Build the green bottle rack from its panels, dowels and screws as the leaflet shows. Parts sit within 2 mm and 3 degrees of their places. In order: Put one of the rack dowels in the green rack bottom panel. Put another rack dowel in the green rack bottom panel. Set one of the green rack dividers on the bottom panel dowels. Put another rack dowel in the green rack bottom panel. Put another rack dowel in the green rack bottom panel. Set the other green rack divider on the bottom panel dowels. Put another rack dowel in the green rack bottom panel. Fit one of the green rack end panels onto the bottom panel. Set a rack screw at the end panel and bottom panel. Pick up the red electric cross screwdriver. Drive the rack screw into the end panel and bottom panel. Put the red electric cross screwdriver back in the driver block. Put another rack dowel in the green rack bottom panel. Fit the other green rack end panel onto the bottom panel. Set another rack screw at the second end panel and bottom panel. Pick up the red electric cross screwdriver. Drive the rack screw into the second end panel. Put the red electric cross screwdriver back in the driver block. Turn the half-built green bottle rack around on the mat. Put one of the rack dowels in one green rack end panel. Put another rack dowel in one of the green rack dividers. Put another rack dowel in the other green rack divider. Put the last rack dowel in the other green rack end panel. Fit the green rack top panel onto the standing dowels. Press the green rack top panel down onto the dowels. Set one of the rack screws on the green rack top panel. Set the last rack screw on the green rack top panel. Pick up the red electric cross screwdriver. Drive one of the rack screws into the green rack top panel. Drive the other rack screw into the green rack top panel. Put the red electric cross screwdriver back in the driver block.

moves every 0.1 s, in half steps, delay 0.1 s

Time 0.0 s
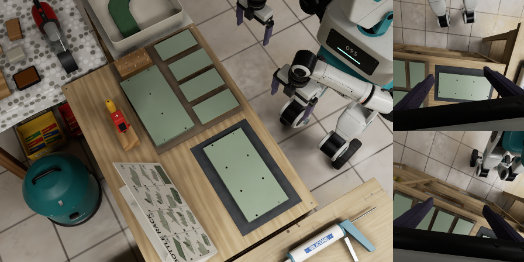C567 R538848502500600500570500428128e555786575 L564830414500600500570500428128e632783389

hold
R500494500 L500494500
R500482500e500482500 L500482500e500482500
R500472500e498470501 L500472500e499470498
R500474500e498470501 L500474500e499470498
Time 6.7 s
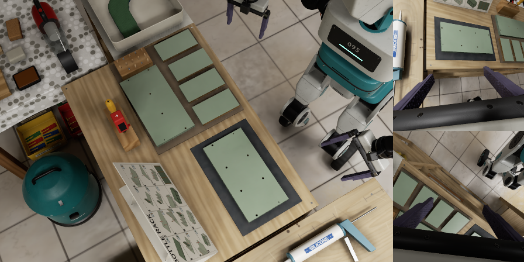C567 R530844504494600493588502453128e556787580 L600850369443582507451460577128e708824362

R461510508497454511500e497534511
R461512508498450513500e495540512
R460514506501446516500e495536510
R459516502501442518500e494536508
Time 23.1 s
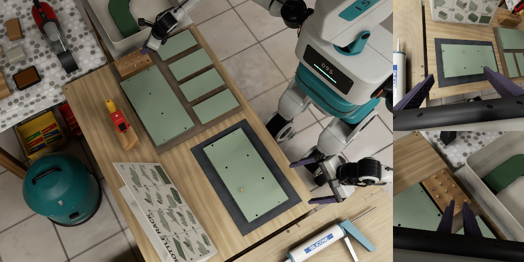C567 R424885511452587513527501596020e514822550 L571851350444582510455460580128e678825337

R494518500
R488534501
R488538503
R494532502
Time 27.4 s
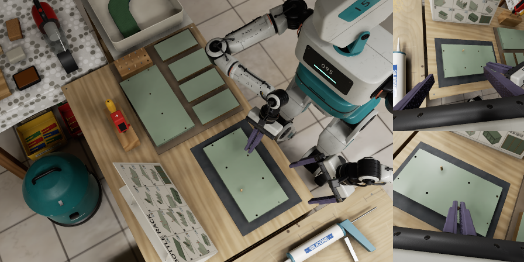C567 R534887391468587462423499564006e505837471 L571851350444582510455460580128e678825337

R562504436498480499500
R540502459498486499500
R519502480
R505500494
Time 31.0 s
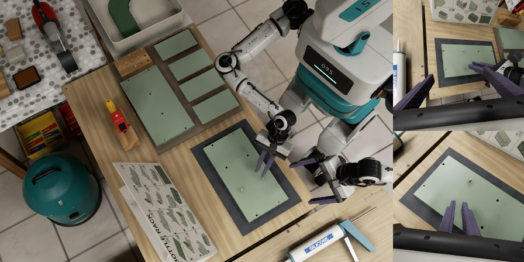C567 R540891375475588459416501555017e512837459 L571851350444582510455460580128e678825337

R425504612513516488530
R425508614513516488500
R425506614513516488540
R426506616515516487520
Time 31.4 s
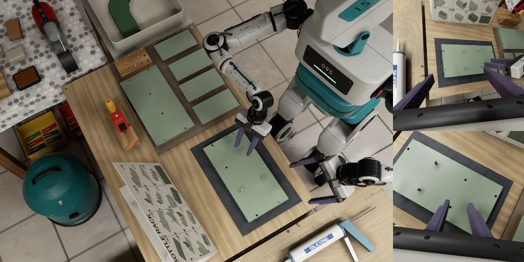C567 R524891399479593470423503564057e501836481 L571851350444582510455459580128e678825337

R426506616515518487521
R425506614513518488500
R425506614513516488520
R427504613513516488500
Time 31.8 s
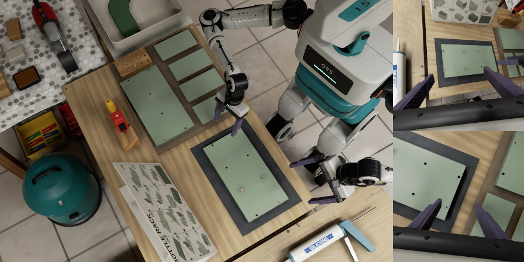C567 R508892424485597481432504574097e498834506 L571851350444582510455459580128e678825337

R427504613513516488500
R427504611513516488500
R427504611513516488500e524474572
R429502607513516488500e521472558
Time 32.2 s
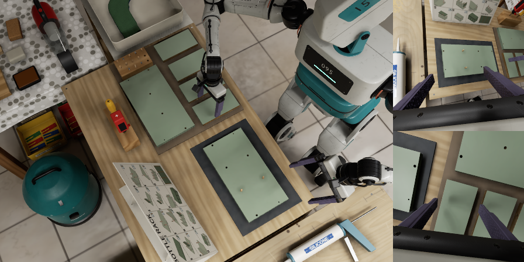C567 R491893449493599491442503581107e502829528 L571851350444582510455460580128e678825337

R435502598512514490500e519482544
R452502577510512493500
R467502551507508496500
R485502525
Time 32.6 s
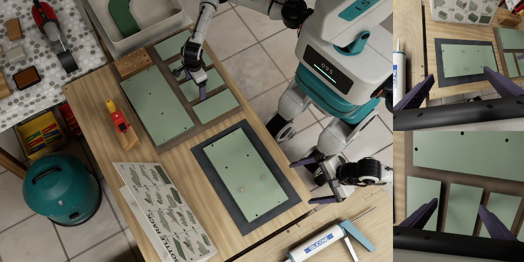C567 R479893468500600499450501587107e506825538 L571851350444582510455460580128e678825337

hold
hold
hold
hold
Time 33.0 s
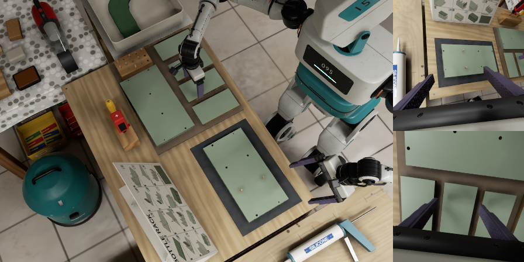C567 R478893470500600500451500587107e507825540 L571851350444582510455460580128e678825337

R499514498
R499530498
R500538500
R499538502
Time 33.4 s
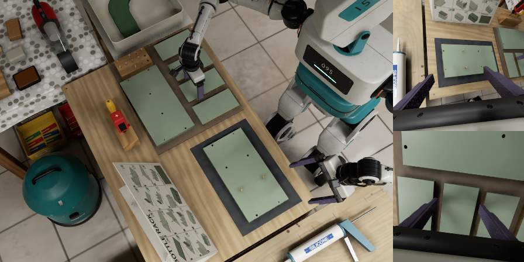C567 R478897470500600500451500587107e507826539 L571851350444582510455460580128e678825337

R498532501
R500522500
R500512500
hold
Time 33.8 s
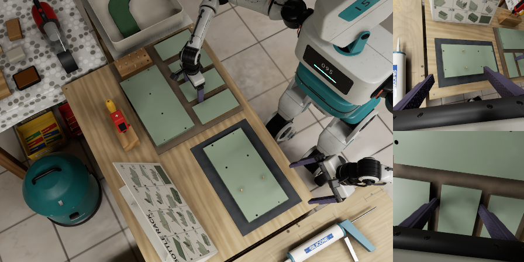C567 R478903470500600500451500587107e507828539 L571851350444582510455460580128e678825337

hold
R500500500500500500460
R500500500500500500460
R500500500500500500460
hold
R500498500500500500460
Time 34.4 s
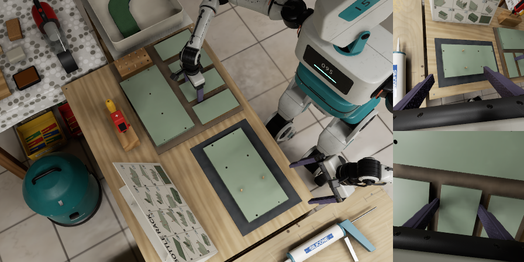C567 R478904470500600500451500587093e507828539 L571851350444582510455460580128e678825337

R500498500500500500490
R500498500500500500490
R500500500500500500490
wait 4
R502476499 L486502517502502501500
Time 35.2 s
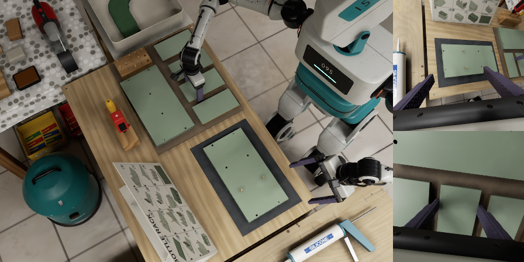C567 R478904470500600500451500587094e507828539 L571851350444582510455460580128e678825337

R504452499500506500500 L469502536506504500500
R511440488501534504500 L449506561509508502500
R523444479504566505500 L435506578511512503474
R531456470504588507500 L428508588513512502500
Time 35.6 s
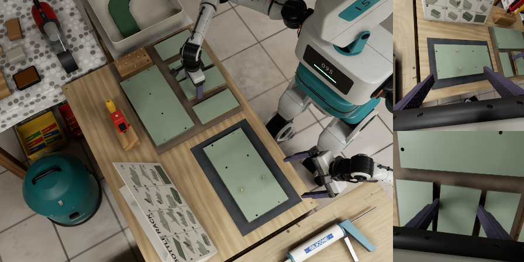C567 R479895469498600500461499592094e507826539 L565851357444581515458456579128e670827335

R536470468505600509500 L425506591515512502460
R540476467503606512500e479498458 L424508594515512502460e407516503
R542476467502608508500 L424506594516512504460e411512508
R544476466502610501500 L424506594516512504460
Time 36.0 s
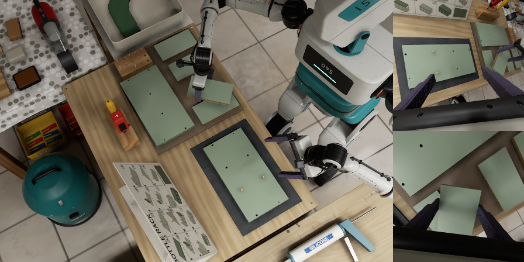C567 R487888463493600507533496594094e503826532 L548853377445578529466447578111e650831334

R546476465500610494500 L422506594514512504460
R547478463496608487500 L420508597514514504465
R547478463490606480500 L420506597516514504500
R547478461484600474500 L425506591515512502500
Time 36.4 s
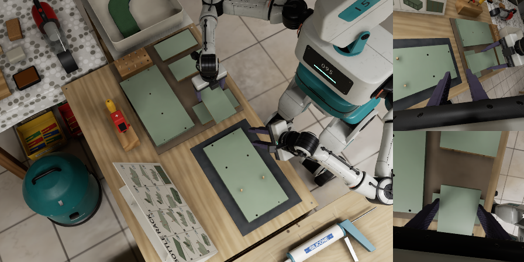C567 R497883455503600509591494540094e500827523 L531854398447573543475438574036e628835339

R544478460478592469500e511494538 L431506585513510502500
R540478459475588466500 L447504566511508503500
R537476458472586462500 L463502544507506504500
R536476458470584463500 L481500520
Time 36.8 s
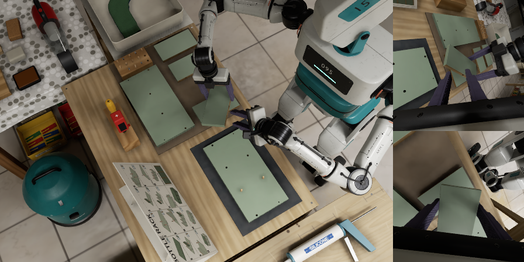C567 R506878446524596485592473473094e502827529 L516856416451568554481431570036e611838349

R532476459471584465500 L493500506
R528474460471580467500 L500500500
R525474463472576469500
R519480472477560473500
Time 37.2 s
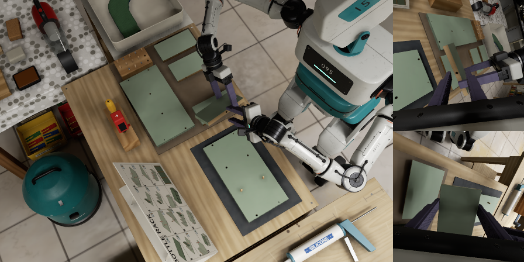C567 R513873437527581448550442435094e510825545 L513856419451567556483430569036e609839351

R511488482484540482500
R505494490491522492500
hold
R502498499500500500500
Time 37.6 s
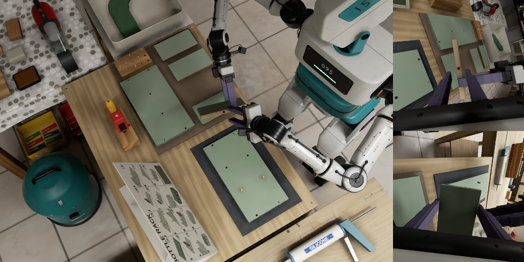C567 R516870432517571431517429431094e516821553 L513856419450567556483430569036e609839351

hold
hold
L493510511
L480524523499500498500
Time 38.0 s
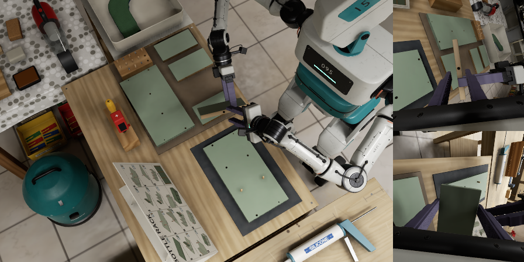C567 R516870432517571432517429431094e516821553 L513856419450567556483430569036e609839351

L470536534
L468544539
L472540533
L478530525500500500500
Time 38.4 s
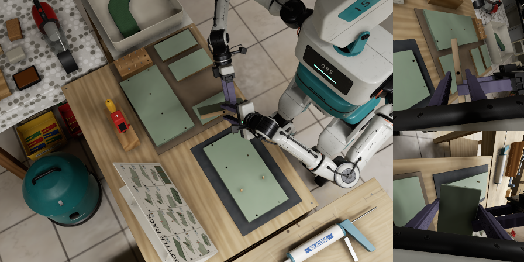C567 R516870432517571432517429431094e516821553 L508863426451567556482430569036e604842356

L488518514
L495506506
hold
L500498500500500500464
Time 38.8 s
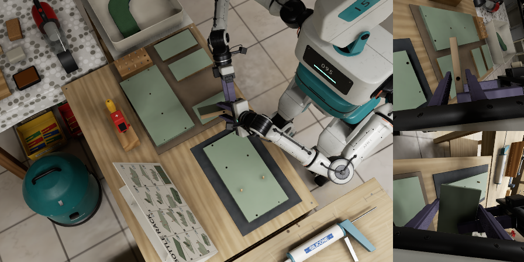C567 R516870432517571432517429431094e516821553 L505868430451567556482430569036e602843359

hold
hold
hold
hold
hold
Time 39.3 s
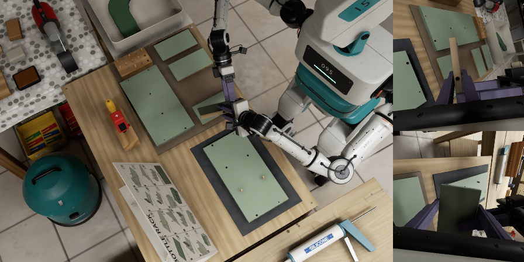C567 R516870432518571431517429431094e516821553 L505867430451567556483430569016e601843359

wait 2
R500500500500500500516
hold
L500500500
hold
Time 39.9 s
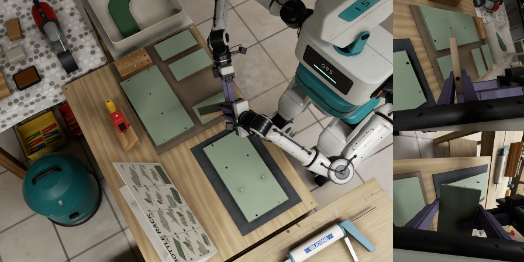C567 R516870432518570431517429432102e516821553 L505868430452567556482430569016e602843359

hold
hold
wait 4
R497484518
R488468537501498502500
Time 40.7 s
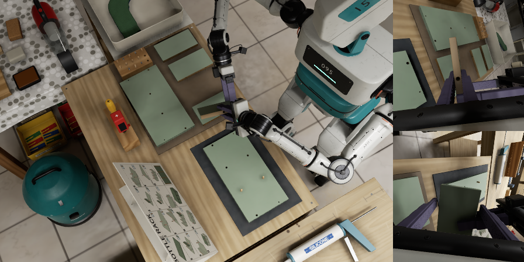C567 R516870432518570431517429432110e516821553 L505868430451567556482430569016e601843359

R466470562507480510500
R443482582514456519490 L501500498
R422504590518434526500 L508506479493496498500e509486487
R408522592522420531470 L521510458484494494500
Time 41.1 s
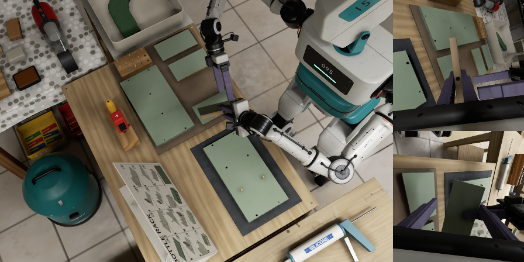C567 R509864445522575438533434432110e520818557 L505868429451567556482430569016e602843359

R403532594525414534500 L536514431474492489500
R399534595525412536467 L547522407466488485500
R395534596528414538500e460516441 L553522390462486484500
R391532597528414538480e468506449 L558522385459486483500
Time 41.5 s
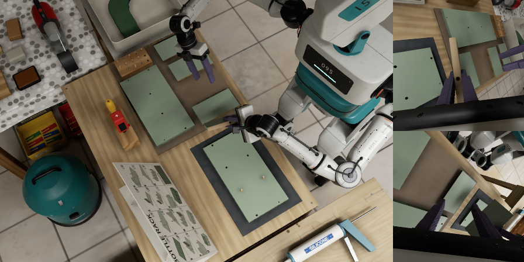C567 R488870465531590469582458461060e511823546 L512871415453580539473446579016e606837352

R389530596526414538500e475502459 L559522382459486483500
R386530594526414538480e487498479 L559522382459486483500
R384528593526414538500 L557520389459486483500
R383526591526412538500 L552516401464488484500
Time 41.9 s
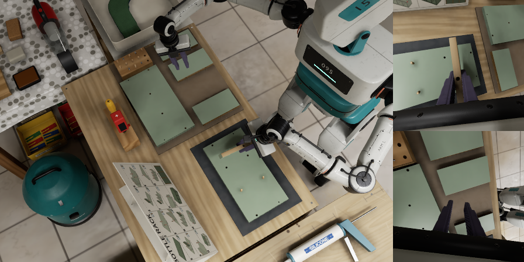C567 R464876486514599502598486517020e506824538 L525876390461592508459475588016e613829345

R381526590527412540500 L540510423473490487500
R381524585527414540500 L527506450481494493500
R386520580525418536500 L513504475491496497500
R394518571523424535500
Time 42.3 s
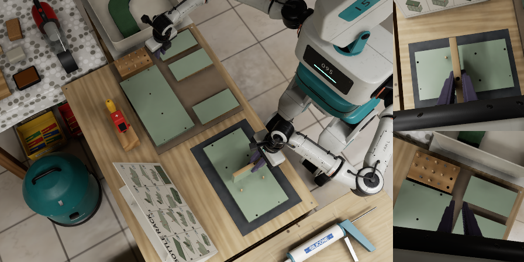C567 R439882504479596518569502572020e509823543 L534879372470594485451498587016e617825343

R418514554519440528500
R446508537512458519500
R472504519505478511500
hold
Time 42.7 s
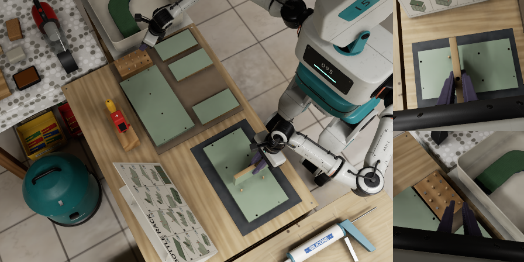C567 R421885516454588514530500595020e514822550 L534879372471594484450500587016e617825343

hold
hold
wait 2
L501498502
hold
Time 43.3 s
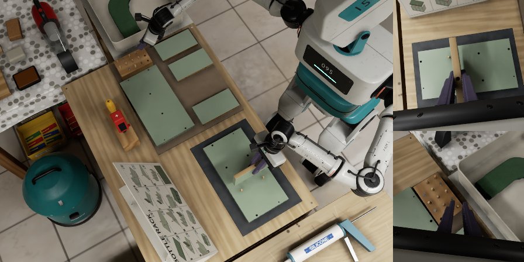C567 R420885517452587513527500596020e514822551 L534879372471594484450499587016e617825343

hold
hold
L499500482
L496504464
L496508457498500501500
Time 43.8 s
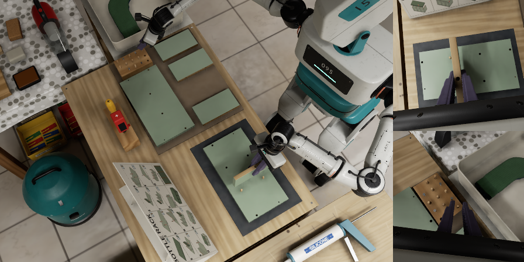C567 R420885517452587513527500596020e514822551 L534879369471594484450500587016e617825343

L495512462
L498512478
L500512492
L499516498500500500500
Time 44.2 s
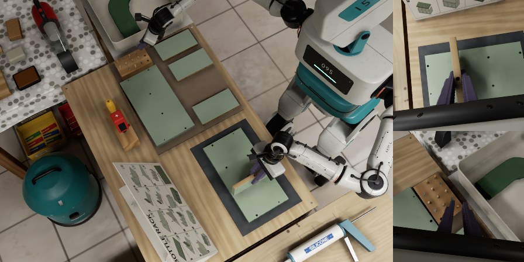C567 R420885517452587513527500596020e514822551 L533882363471594483450500587016e620826341

L498520501
L498520501
L498524499
hold
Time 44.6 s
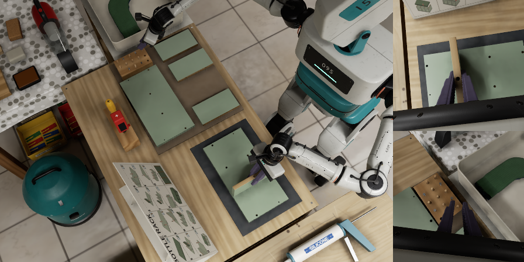C567 R420884517452586513527500596020e514822551 L533884363471594483450500587016e620827342

R498502499
L498520499500500500500
hold
L498522499
L496530499
L495540497
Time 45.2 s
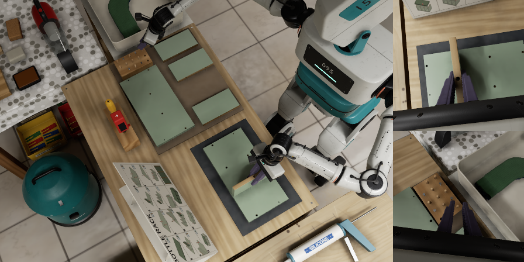C567 R420884517452586513527500596020e514822551 L533885363471594483450500587016e620827342

L495548497
L495554497
L495554497
L495552497501500498500
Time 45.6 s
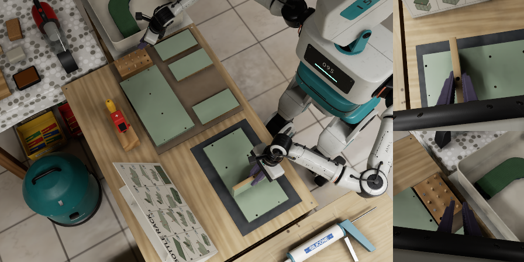C567 R421884517451586513527501596020e514822551 L533886363471594483450500587016e620828342

hold
hold
L498526499499500498500e502502499
L500504500500500500514e503492497
L501500502
